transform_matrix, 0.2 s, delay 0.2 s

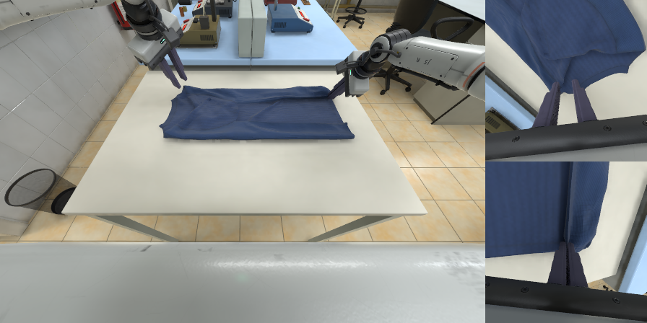R 729 -366 824, 50 0 -87, 87 0 50, 2. L 655 207 932, 37 0 -93, -78 54 -31, 24. Base. Head 0 57. Camera 140 0 1230, 55 0 -84, 0 -100 0
right matrix: 0.004 0.868 0.496 0.729 1.000 -0.003 -0.002 -0.366 0.000 0.496 -0.868 0.824; gripper: 0.002
left matrix: -0.504 -0.779 0.372 0.655 -0.839 0.544 0.001 0.207 -0.203 -0.312 -0.928 0.932; gripper: 0.024
base: 0.000 0.000 0.000
head: 0.000 0.993

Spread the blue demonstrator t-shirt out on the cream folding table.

right matrix: 0.004 0.868 0.496 0.730 1.000 -0.004 -0.002 -0.366 0.000 0.496 -0.868 0.822; gripper: 0.003
left matrix: -0.505 -0.779 0.372 0.655 -0.839 0.544 0.001 0.207 -0.203 -0.312 -0.928 0.932
